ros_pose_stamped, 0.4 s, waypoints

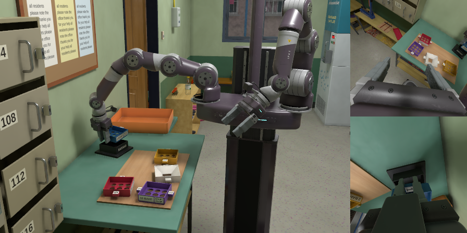R 124 -688 890, -26 -3 -97, -13 -99 7, 24. L 336 -14 1110, 39 -64 -67, -82 -57 8, 94. Base. Camera 1483 212 1515, -89 -34 -30, -36 93 0
right_pose: {position: {x: 0.1243, y: -0.6880, z: 0.8900}, orientation: {x: 0.989, y: -0.071, z: -0.128, w: 0.026}}
right_gripper: {position: 0.0238}
left_pose: {position: {x: 0.3364, y: -0.0140, z: 1.1099}, orientation: {x: 0.817, y: -0.406, z: 0.346, w: 0.219}}
left_gripper: {position: 0.0940}
base: {forward: 0.0000, left: 0.0000, turn_left: 0.000}

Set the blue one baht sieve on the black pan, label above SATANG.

right_pose: {position: {x: 0.1257, y: -0.6888, z: 0.8871}, orientation: {x: 0.989, y: -0.067, z: -0.129, w: 0.029}}
right_gripper: {position: 0.0140}
left_pose: {position: {x: 0.3363, y: -0.0140, z: 1.1098}, orientation: {x: 0.817, y: -0.406, z: 0.346, w: 0.219}}
